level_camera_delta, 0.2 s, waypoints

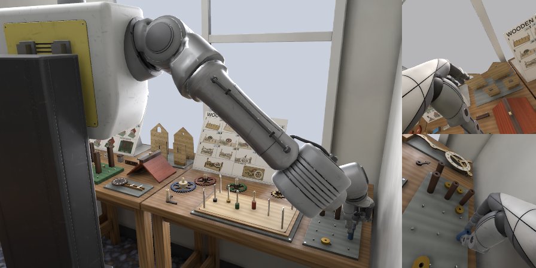R 455 562 835, 0 100 0, 74 0 67, 1, tips 16 38 134, 17 64 135, 7 47 75, -11 43 66. L -284 237 1385, 0 100 0, -33 0 -94, 104, tips 9 10 133, 25 -112 135, 7 -113 135, -11 -113 131. Base. Camera 607, -1 29 96, 100 2 0

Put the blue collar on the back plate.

R500484500500500500499t501511497i501490497m500500497r500501497 L500500500500500500500 B500500500
